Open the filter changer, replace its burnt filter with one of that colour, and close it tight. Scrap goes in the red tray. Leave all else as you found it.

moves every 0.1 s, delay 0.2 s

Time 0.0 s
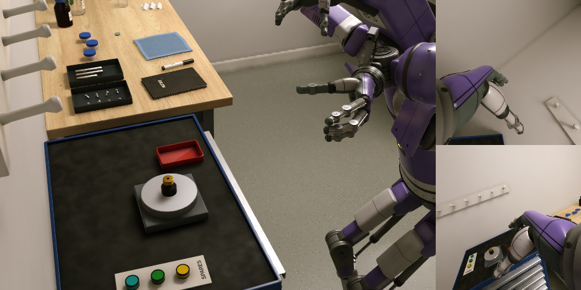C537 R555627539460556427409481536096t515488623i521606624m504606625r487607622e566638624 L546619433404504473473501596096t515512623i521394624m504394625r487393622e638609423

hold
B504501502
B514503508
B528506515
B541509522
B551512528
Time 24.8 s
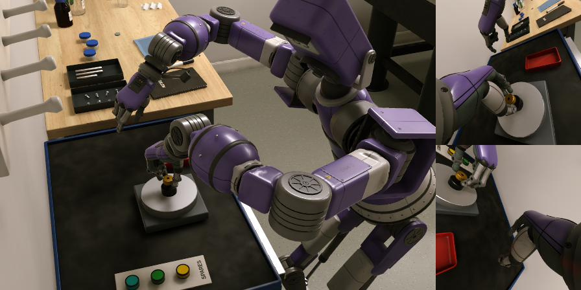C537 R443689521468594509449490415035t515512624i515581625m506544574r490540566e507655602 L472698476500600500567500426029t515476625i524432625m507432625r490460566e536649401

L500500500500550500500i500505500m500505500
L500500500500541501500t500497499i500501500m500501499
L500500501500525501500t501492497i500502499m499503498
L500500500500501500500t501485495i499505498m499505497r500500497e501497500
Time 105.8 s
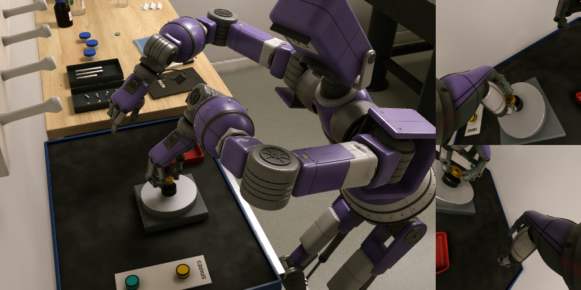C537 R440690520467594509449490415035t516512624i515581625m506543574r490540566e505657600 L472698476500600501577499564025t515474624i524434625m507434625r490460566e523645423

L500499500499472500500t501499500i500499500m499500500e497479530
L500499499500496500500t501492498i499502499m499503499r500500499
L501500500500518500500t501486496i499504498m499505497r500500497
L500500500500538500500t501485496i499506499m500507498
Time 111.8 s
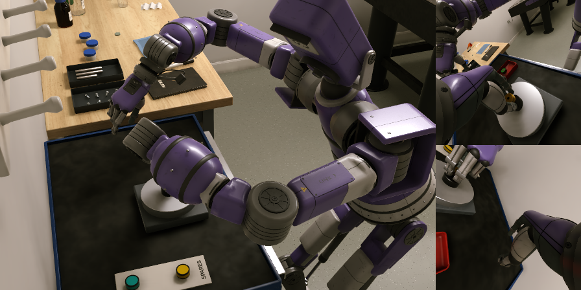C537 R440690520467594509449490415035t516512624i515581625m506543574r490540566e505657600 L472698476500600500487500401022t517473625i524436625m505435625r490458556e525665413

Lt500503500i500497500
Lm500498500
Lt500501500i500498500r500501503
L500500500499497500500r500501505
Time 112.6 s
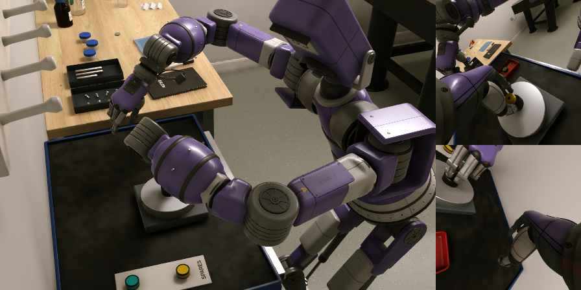C537 R440690520467594509449490415035t516512624i515581625m506543574r490540566e505657600 L472698476500600499500499400029t516476625i524432626m506432625r490459562e526665412

L501499500501450500500
L501499501501453500500e513478489
L500500501501453500500
L500500501501451500500e496490506
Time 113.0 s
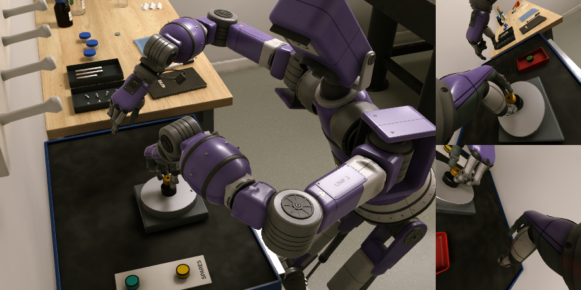C537 R440690520467594509449490415035t516512624i515581625m506543574r490540566e505657600 L472698476500600499569499428030t516476625i524431626m506431625r490460566e535657401

L500500500500449500500
L499499500500445500500
L499499501500444500500
L500500501500443500500e475482541
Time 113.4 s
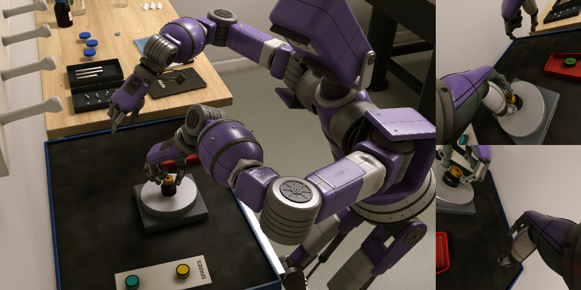C537 R440690520467594509449490415035t516512624i515581625m506543574r490540566e505657600 L472698476500600500599500485030t516476625i524431626m506431625r490460566e533654404

L500500500499444500500t499493500i500506500m500505500e476482545
Re500499500 L500500500499443500500e481476550
L501501500499450499500t499493500i500506500m500505500e488472547
L500499499499461500500t500496499i500501500m500501500
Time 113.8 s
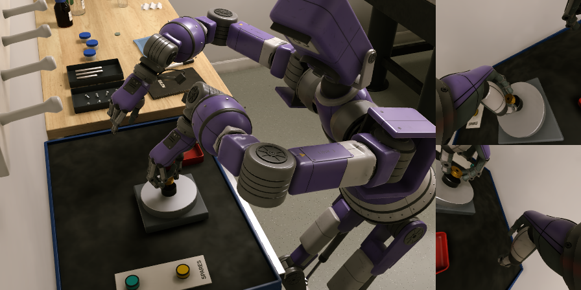C537 R440690520467594509449490415035t516512624i515581625m506543574r490540566e505656600 L472698476500600501578500562024t515473625i524434626m506434625r490460566e524647420

L500498500t501490497i499503498m500503498r500500499e497493516
L500500500500505499500t503484495i499506498m500506497r500500497
L500500499500527499500t503486496
L500499499500544500500r500500497
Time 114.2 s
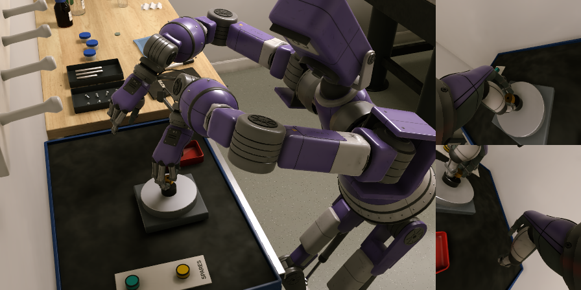C537 R440690520467594509449490415035t516512624i515581625m506543574r490540566e505656600 L472698476499600500545500589020t514471625i524436625m506435625r490460565e520640434

L499499499500554500500t501485495i499507498m499506498r500500497e521500455
L499500500500558500500t501483495i499508498
L500500500500558500500t501482494m500506498r500500497e526511453
L500499499501558500500r500499497
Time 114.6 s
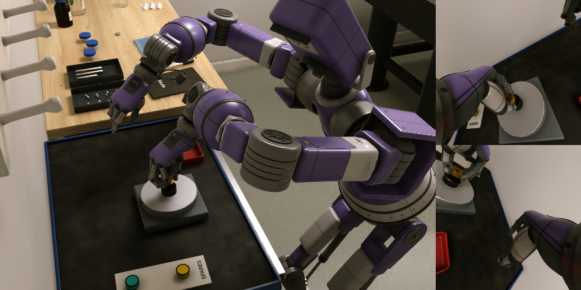C537 R440690520467594508449490415035t516512624i515581625m506543574r490540566e505656600 L472698476500600500590500544019t516471625i524437625m506437625r490460561e525640421

L499499499501555500500t500482494e521516468
L499499500501550501500
L499499500501547501500i498508497r500499498
L499499500501546500500
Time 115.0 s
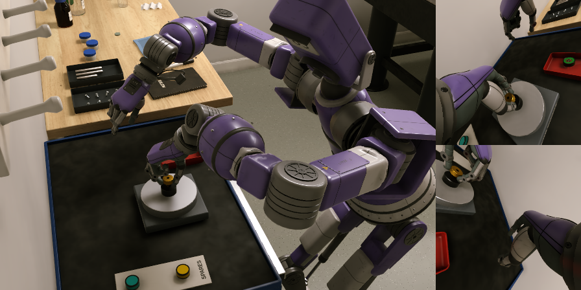C537 R440690520467594509449490415035t516512624i515581625m506543574r490540566e505656600 L472698476501600499594499465018t516470624i524437626m506437625r490459558e534645404

L499499500500545500500e492533501
L498499500500548500500e484541511
L499500500501553500500
L499500500501549500500t499491498i499504499m500503499
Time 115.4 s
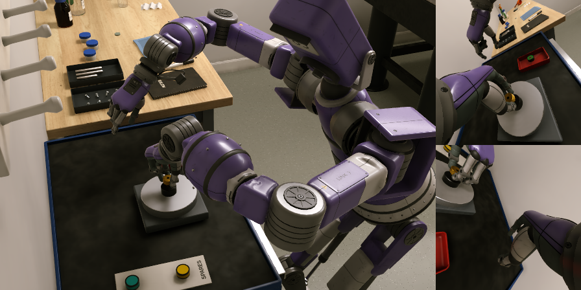C537 R440690520467594509449490415035t516512624i515581625m506543574r490540566e505656600 L472698476500600499552499414018t516470624i524437625m506437625r490458556e535655401

L499499501501539500500t499500500i500501500m500501500
L499499501500524500500t500501500i500499500m500499500
Lt499501500i500499500m500498500
L500500500500503500500t499501500i500498500m500497500
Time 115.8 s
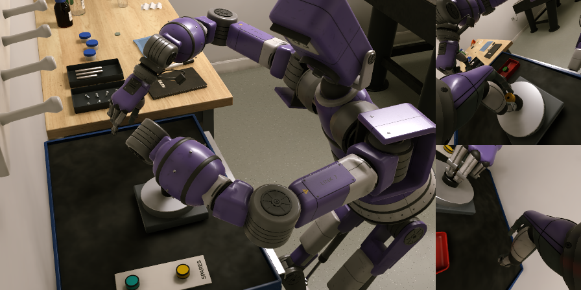C537 R440690520467594509449490415035t516512624i515581625m506543574r490540566e505656600 L472698476500600500491500400021t517472625i524436626m506436625r490458556e526665411

Lt499502500i500497500m500497500
hold
hold
L500500500500489500500m500499500r500501504
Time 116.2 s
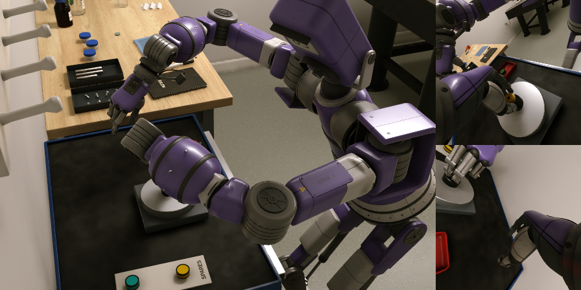C537 R440690520467594509449490415035t516512624i515581625m506543574r490540566e505656600 L472698476500600500486500401026t516474625i524433625m506433625r490458556e525665413

L500500500500477500500r500502506
L501500499500463500500t499501500r500502506e519492474
L501500500500453500500r500501505
L501500500500450500500r500500504
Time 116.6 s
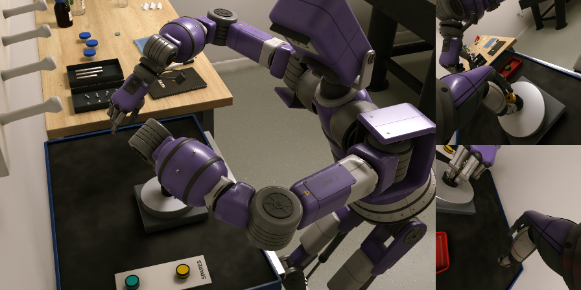C537 R440690520467594508449490415035t516512624i515581625m506543574r490540566e505656600 L472698476500600500509500400028t516474625i524432625m506432625r490460561e527665410

L500499501501452500500
L500500501501453500500
L500500500501452500500e498489504
L500500500500450500500
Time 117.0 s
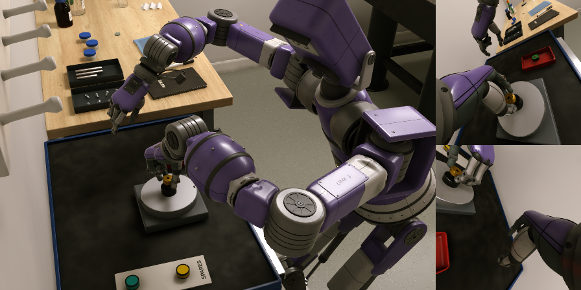C537 R440690520467594509449490415035t516512624i515581625m506543574r490540566e505656600 L472698476500600499572500431028t515475625i524432625m506432625r490460566e535658401

L499499501500447500500
L499499501500443500500
L499500501500443500500e475483539
L500500500500442500500t500494500i500504500m500504500
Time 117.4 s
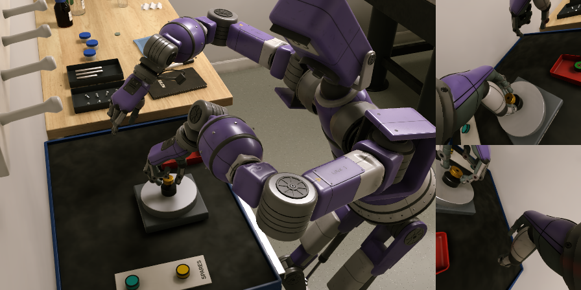C537 R440690520467594509449490415035t516512624i515581625m506543574r490540566e505656600 L472698476500600500600500499028t515475625i524432625m506432625r490460566e531653405

Re500499500 L500500500499443500500t500493500i500505500m500505500e479480549
L501501500499448499500i500505500e486470549
L500499500499459500500t500497499i500501500m499500500e492477538
L500499500499475500500t501491497i499503499m500503499r500500499
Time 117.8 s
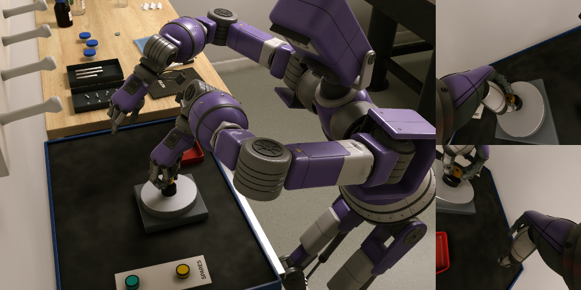C537 R440690520467594509449490415035t516512624i515581625m506543574r490540566e505656600 L472698476500600501569500573022t515472625i524436626m506435625r490460566e522647423

L500500500500499500500t502484495i499506498m500506497r500500497
L500500499500520500500m500507497e507495485
L500499499500539500500t502488497m500505498r500500497
L500499499500552499500t501486496m500505498r500500497
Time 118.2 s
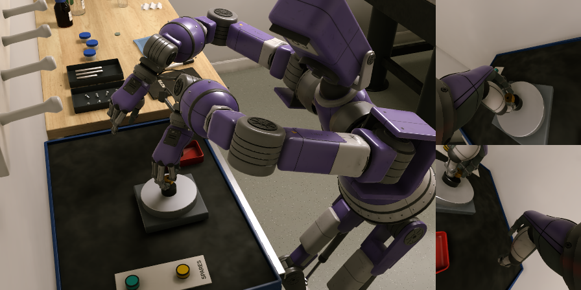C537 R439690520467594509449490415035t516512624i515581625m506543574r490540566e505656600 L472698476499600500550500586019t515470624i524437625m506436625r490460564e520641433

L499500499500557500500t501484495i499506498m500506498e524503452
L499500499500557500500t501483495i499507498m500507498r500500497
L500499500500557500500r500499497
L499500500501556500500e522518465
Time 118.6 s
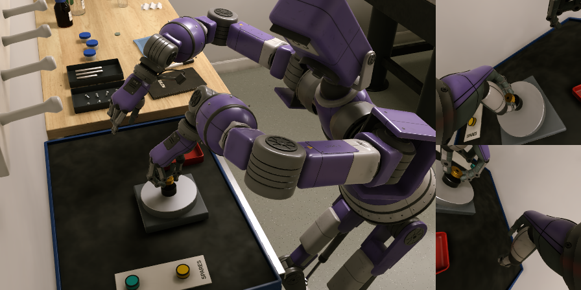C537 R440690520467594508449490415035t516512624i515581625m506543574r490540566e505656600 L472698476500600500595500530019t516470624i524437625m506436625r490460560e527641417

L499500500501552500500t500483495m500507497r500499498
L499500500501550501500
L499500500501548501500
L499499500501545500500r500499499e494527500
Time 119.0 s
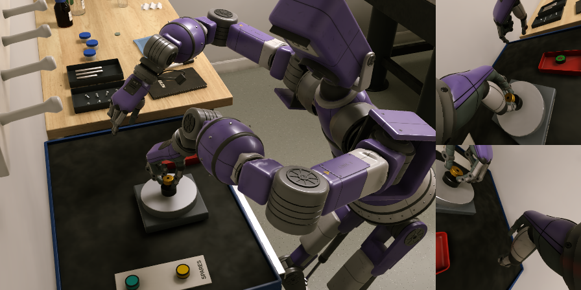C537 R440690520467594509449490415035t516512624i515581625m506543574r490540566e505657600 L472698476501600499588499453018t516470624i524437625m506436625r490459557e535647403

L499499500500547500500e486537509
L499500500500552500500
L499500500501551500500t500489497i499504498m500504498
L499500501501541500500t500498500i500501500m500501500
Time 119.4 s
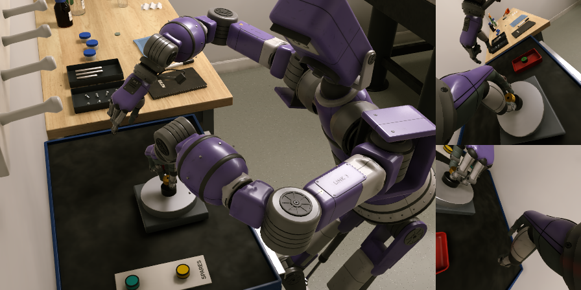C537 R440690520467594509449490415035t516512624i515581625m506543574r490540566e506656600 L472698476500600499538499408018t516470625i524437625m507436625r490458556e533659402

L499499501500527500500t500501500i500499500m500499500
L500500501500513499500t499501500i500499500m500498500
L500500501t499502500i500498500m500498500
Lt499502500i500497500m500497500
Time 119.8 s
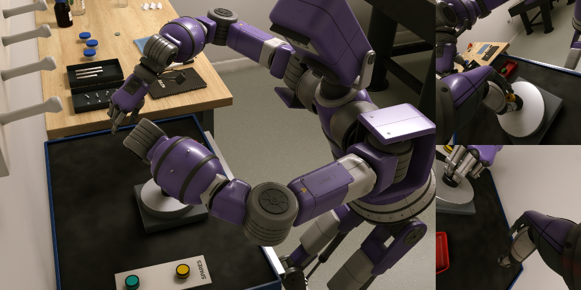C537 R440690520467594509449490415035t516512624i515581625m506543574r490540566e505656600 L472698476499600500487500401022t517472625i524435625m507435625r490458556e526665412

Lt499503499i500497500
hold
L500500500500496500500r500501503
L500500500500487500500r500501505
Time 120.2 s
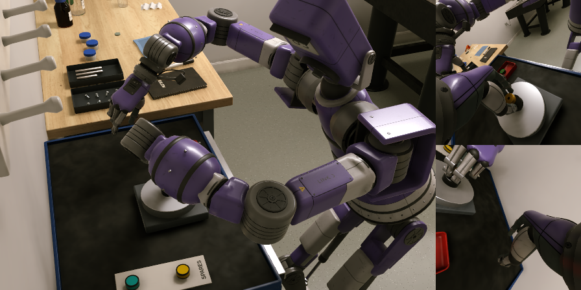C537 R440690520467594509449490415035t516512624i515581625m506543574r490540566e505656600 L472698476500600500486500401028t516475625i524433625m507432625r490458556e525665413

L500501499500474500500t499499500r500501505
L500500499499460500500i499499500m500499500r500501506
L500499499500451501500r500501505e523484473
L501499500501450501500
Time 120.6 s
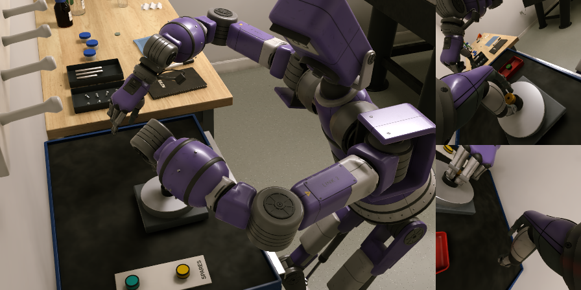C537 R440690520467594508449490415035t516512624i515581625m506543574r490540566e505656600 L472699476500600500514500401029t515475624i524432625m507432625r490459561e528665409

L501500501501449500500
L501500501501451500500e502487500
L500499501501451500500
L499500501500449500500
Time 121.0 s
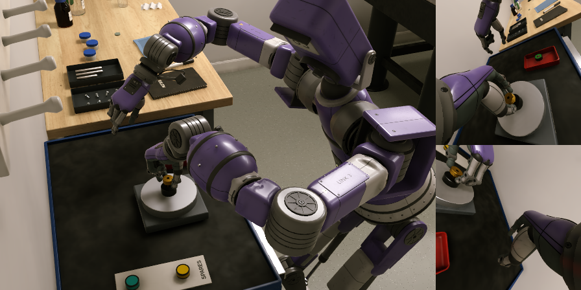C537 R440690520467594509449490415035t516512624i515581625m506543574r490540566e506656600 L472698476500600499577500436029t515475624i523431625m507431625r490460566e535658401

L499500500500446500500
L499499500500444500500
L499499500500442500500e474484542
L499500500500443500500t500496500i500504500m500505500e475484546
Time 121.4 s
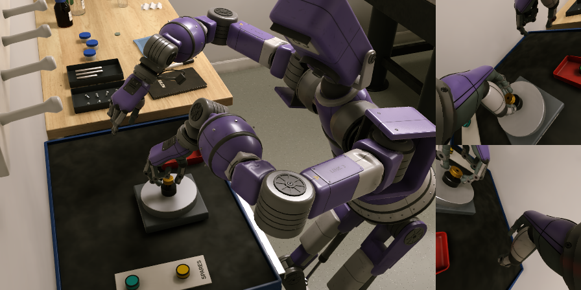C537 R440690520467594509449490415035t516512624i515581625m506543574r490540566e505656600 L472698476500600501598500518029t515475624i523431625m507431625r490460566e528652410

Re500502500 L500500500499443500500e481475550
L501500501499451499500t500496500i500505500e488471547
L500499500499464499500t500502500i500505500m500504500e495474537
L500499500499485500500t501497499i500501499m499502499e501478521
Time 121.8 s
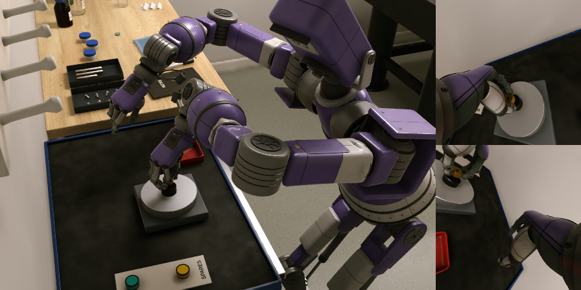C537 R440690520467594509449490415035t516512624i515581625m506543574r490540566e505656600 L472698476499600501562500578023t515473624i523435625m507435625r490460566e521645425

L500498500500508500500t501490498i500503499m499505498r500500498
L501500500500529500500t502483496i499505498m499507497r500500497
L500500500500545500500t501484496i499507498m500508497
L500500499500555500500t500484496i499508498m500509497r500500497
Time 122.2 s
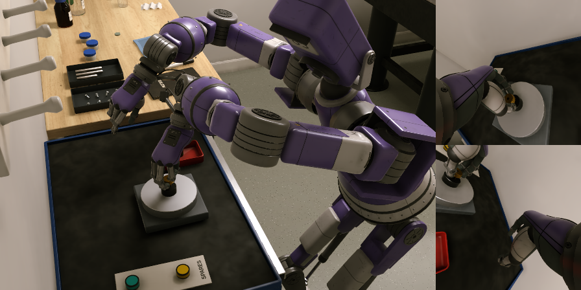C537 R440690520467594509449490415035t516512624i515581625m506543574r490540566e505656600 L472698476500600500554500584020t516471624i524437625m506436625r490460565e521636434

L500500499500556500500r500500497
L500500499500558500500t499484495m500508497e525512454
L500501499500558500500r500499497
L500501499501554500500
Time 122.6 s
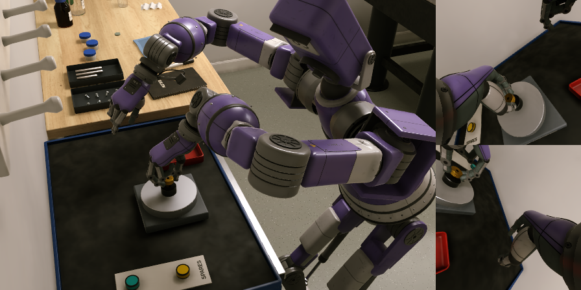C537 R440690520467594508449490415035t516512624i515581625m506543574r490540566e505656600 L472698476500600500598500522019t516471624i524438625m506437625r490460561e528639416

L499500499501548500500
L499500499500546500500t498485495r500499498
L499500500500547500500
L499500500501546500500e491534501
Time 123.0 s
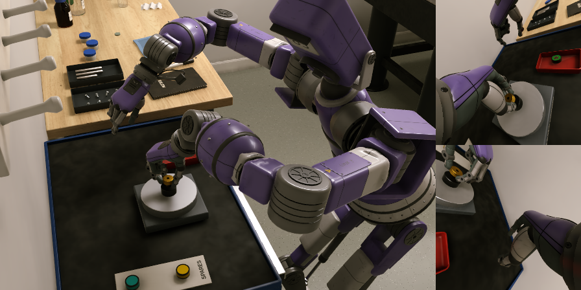C537 R440690520467594509449490415035t516512624i515581625m506543574r490540566e505656600 L472698476500600499586499448019t516470624i524437625m506437625r490459558e536646403

L498500500501549500500r500499499e484542510
L498501499501553500500i499506498m500507497
L499501500501549500500t499493498i499503499m500503499
L499500500501537500500t500501500i500501500m499500500r500501501
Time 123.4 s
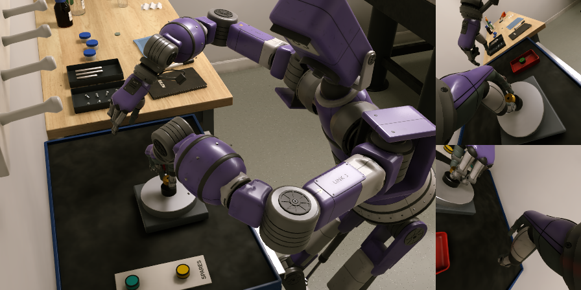C537 R440690520467594509449490415035t516512624i515581625m506543574r490540566e505657600 L472698476500600499533499405019t516471624i524438625m506437625r490457556e533659403

L499500500500523500500t500501500i500499500m500499500
Lt500501500i500498500m500498500
Lt500502500i500498500m500497500
Lt500503500i500497500m500497500
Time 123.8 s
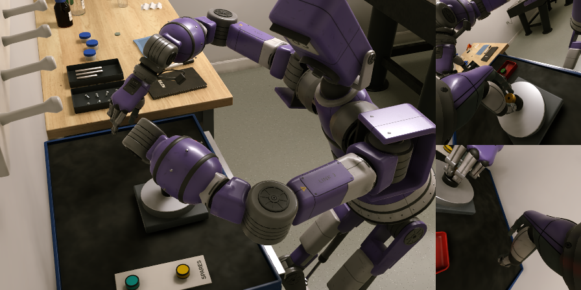C537 R440690520467594509449490415035t516512624i515581625m506543574r490540566e505656600 L472698476499600500486500401022t516473624i524436625m506436625r490458557e525664413

Li500498500
L500500500500494499500t499501500i500498500m500498500r500501503
L500500500500484500500r500501505
L500500500500469500500i500499500r500501506e516494478
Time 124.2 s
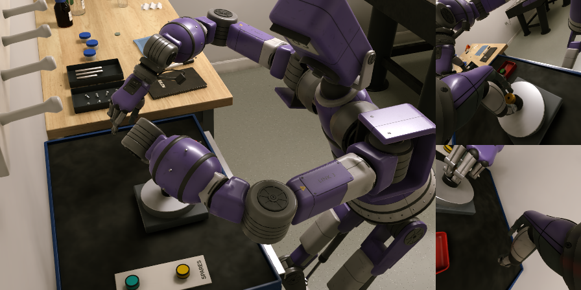C537 R440690520467594509449490415035t516512624i515581625m506543574r490540566e505656600 L472698476500600500487500401027t516475624i524433625m506433625r490458557e525664413

L500500500500456500500r500501505
L501500500500451500500r500500504
L501499500501451500500r500500502
L500499500501453500500r500500501e511476492
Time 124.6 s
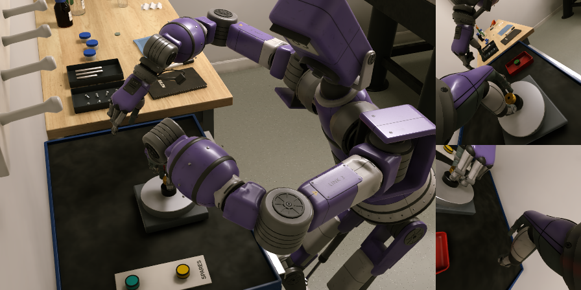C537 R440690520467594509449490415035t516512624i515581625m506543574r490540566e505656600 L472698476500600499546499411029t515475624i524432625m506432625r490460565e533660403

L500500500501454500500e503482500
L500500501500453500500e494491508
L500500501500450500500
L499499501500446501500
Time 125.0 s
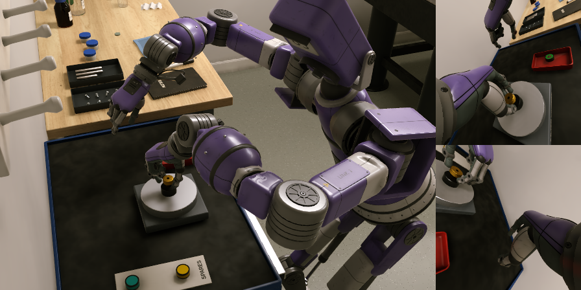C537 R440690520467594509449490415035t516512624i515581625m506543574r490540566e505657600 L472698476500600500588499453029t515475624i524432625m506432625r490460566e535654401

L499500500500443500500
Re499500500 L499499500500443500500t500499500i500501500m500501500e475482543
L500500500500443500500t500495500i500505500m500505500
L500500500499443500500e481478551
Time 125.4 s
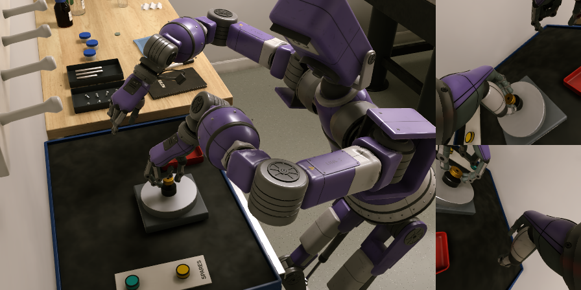C537 R440690520467594509449490415035t516512624i515581625m506543574r490540566e505656600 L472698476500600501596500529029t515475624i524432625m506432625r490460566e528650411

L501501501499452499500t500495500i500505500m500505500e488474547
L500498500499464500500t500498500i499500500m500500499e495475537
L500499500500486500500t501492498i499503499m500503498r500500499e500484517
L500500500500509499500t501486496i499506498m500507497r500500497
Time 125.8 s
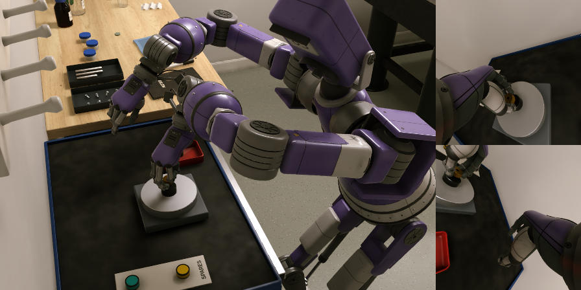C537 R440690520467594509449490415035t516512624i515581625m506543574r490540566e505657600 L472698476499600500551500586021t515472625i524437626m506436626r490460566e521641430

L500500499500531499500t501488496m500506498
L500500499500547500500t501490497i499505498r500500497
L500500499500555500500t500488496r500500497
L500500500500556500500t500486496i499505499m500506498
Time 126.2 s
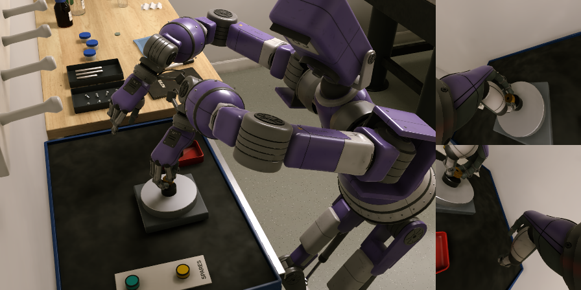C537 R440690520467594508449490415035t516512624i515581625m506543574r490540566e505657600 L472698476500600500569500573019t516471624i524438625m506437625r490460563e522637430

L500500500500557500500t499485496i499506499r500500497e525515453
L500500499501557500500r500499497
L500500499501554500500i499506498e520517469
L499500499501549500500r500499498
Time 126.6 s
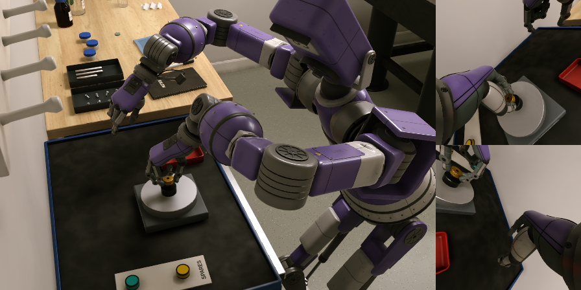C537 R440690520467594508449490415035t516512624i515581625m506543574r490540566e505657600 L472698476500600499600500499018t516470624i524437625m506437625r490460559e531641411

L499500499500546500500
L499500500501545500500
L499500500501546500500r500499499e490536502
L498500500500549500500e481543513
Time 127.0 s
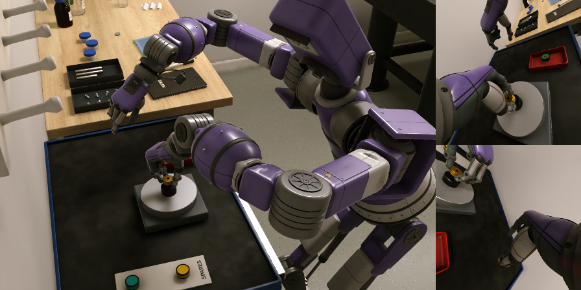C537 R440690520467594508449490415035t516512624i515581625m506543574r490540566e505657600 L472698476500600499569499428018t516470624i524437625m506437625r490458557e536651401

L499500500500553500500t498487496r500499499
L499500500501548500500t499494498i500503499m500503499
L499500500501536500500t500501500i499500500m500499500r500501501
L499500500501522499500i500499500r500501501
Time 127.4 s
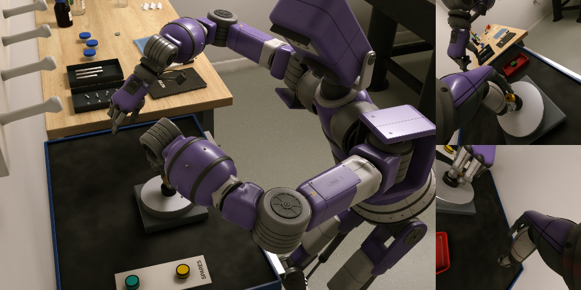C537 R440690520467594509449490415035t516512624i515581625m506543574r490540566e505657600 L472698476500600499512499401019t516470624i524437625m506437625r490457556e530663406

Lt499502500i500498500m500498500
L500500501500502500500t499502500i500498500m500497500
Lt499502500i500498500
hold
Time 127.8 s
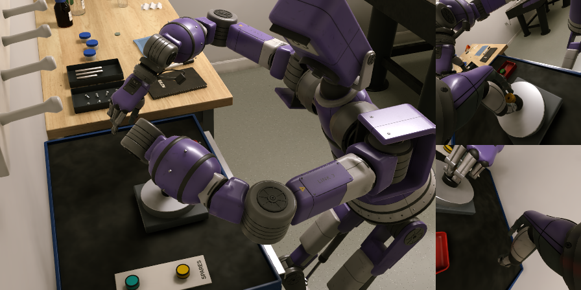C537 R440690520467594509449490415035t516512624i515581625m506543574r490540566e505657600 L472698476500600500486500401023t517473624i524435625m506435625r490458557e525665413

L500500500500492500500
L500500500500482500500i500499500m500499500r500501504e511496485
L500500499500468500500i500499500r500501505
L500500499500455500500t499500500i500499500r500501506
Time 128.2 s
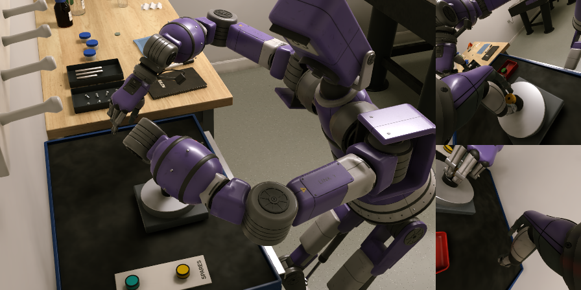C537 R439690520467594509449490415035t516512624i515581625m506543574r490540566e505657600 L472698476500600500494500400027t516475624i524433625m506433625r490458557e525665412

L500500500500450500500i500499500r500501505
L501499501501451500500m500499500e517477484
L501499501501453500500r500500502
L500500500501453500500e502487500
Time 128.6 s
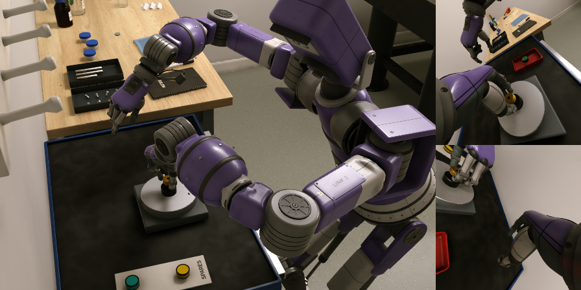C537 R440690520467594509449490415035t516512624i515581625m506543574r490540566e505657600 L472698476500600499555499417028t515475624i524432625m506432625r490460564e533661402

L500500500501452500500r500500501
L499499501501449500500
L499499500500446500500
L499500500500444500500
